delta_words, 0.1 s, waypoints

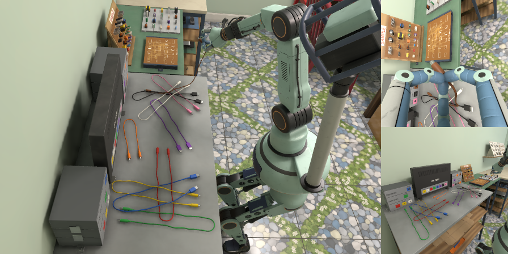R 148 912 1409, -53 67 51, 57 73 -38, 1, tips 0 -8 131, 9 3 133, -8 2 134. Base. Camera 1123, 7 73 68, 100 -9 0

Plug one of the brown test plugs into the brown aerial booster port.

R left 115 down 4 near 35 tipnear 3 ccw 18 tipleft 1 close 1t500505497i487495490m514495490 B500500500
